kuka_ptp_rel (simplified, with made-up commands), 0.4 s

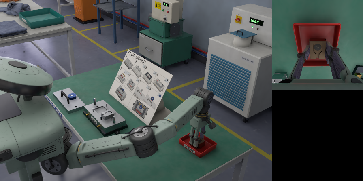R joints 43 106 -90 56 -77 99 99, 855 -169 36, 0 -1 -100, -100 -7 0, 44. Torso joints 506. Base. Camera -38 -960 984, 48 72 -50, 83 -56 0

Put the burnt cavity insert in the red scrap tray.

PTP_REL {A1 0.11, A2 -0.30, A3 -0.14, A4 0.23, A5 -0.08, A6 -0.31, A7 0.12}
GRIP(57.8)
